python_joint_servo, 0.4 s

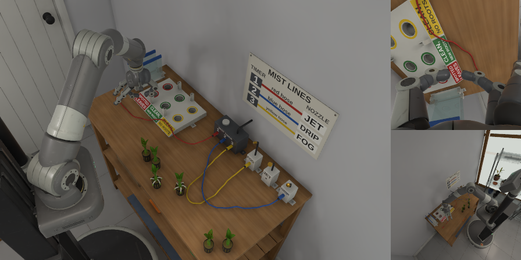R joints -40 44 15 90 -27 52 -123, 454 483 141, 2 5 -100, -98 19 -2, 22, tips 0 -24 158, 30 124 157, 0 22 160, -30 124 157. Torso joints 876. Camera 239 -674 1258, 25 59 -77, 92 -39 0
arm.servo_j([-0.702, 0.772, 0.255, 1.564, -0.478, 0.913, -2.139])
arm.gripper.move(0.022)
arm.move_thumb(0.000, -0.024, 0.158)
arm.move_index(0.030, 0.124, 0.157)
arm.move_middle(0.000, 0.022, 0.160)
arm.move_ring(-0.030, 0.124, 0.157)
torso.move(0.876)

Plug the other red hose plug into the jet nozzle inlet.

arm.servo_j([-0.845, 0.857, 0.322, 1.395, -0.588, 1.078, -2.298])
arm.gripper.move(0.023)
